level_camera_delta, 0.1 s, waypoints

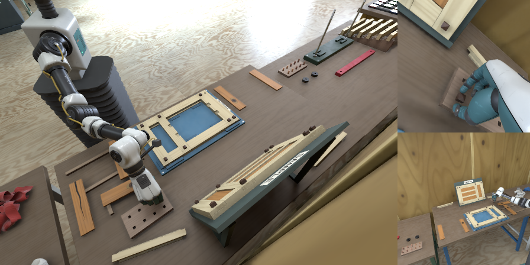R -196 705 261, 0 100 0, 58 0 -82, 11, tips 15 28 124, 15 65 125, 7 43 74, -10 40 66, -22 39 59. Base. Camera 1560, -5 79 61, 100 6 0

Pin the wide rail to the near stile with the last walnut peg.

R500500500500500500496t500505500i500495500m500500500r500500500l501500499 B500500500
